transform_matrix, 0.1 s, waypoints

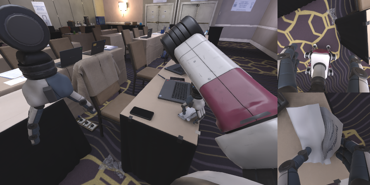R 422 -603 18, -2 0 -100, -100 -5 2, 62, tips 0 -42 145, 23 39 147, 0 38 147, -23 39 147. L 531 -22 269, 0 0 -100, 0 -100 0, 126, tips 0 76 145, 23 -74 147, 0 -74 147, -23 -74 147. Camera 217 -53 521, 67 -50 -55, -60 -80 0
right matrix: 0.046 -0.999 -0.016 0.422 -0.999 -0.046 0.001 -0.603 -0.001 0.016 -1.000 0.018; gripper: 0.062; thumb: 0.000 -0.042 0.145; index: 0.023 0.039 0.147; middle: 0.000 0.038 0.147; ring: -0.023 0.039 0.147
left matrix: 1.000 0.001 0.001 0.531 0.001 -1.000 0.000 -0.022 0.001 0.000 -1.000 0.269; gripper: 0.126; thumb: 0.000 0.076 0.145; index: 0.023 -0.074 0.147; middle: 0.000 -0.074 0.147; ring: -0.023 -0.074 0.147

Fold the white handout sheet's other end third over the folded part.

right matrix: 0.046 -0.999 -0.015 0.428 -0.999 -0.046 -0.003 -0.602 0.002 0.015 -1.000 0.017; gripper: 0.049; thumb: 0.000 -0.034 0.145; index: 0.023 0.031 0.147; middle: 0.000 0.032 0.147; ring: -0.023 0.032 0.147
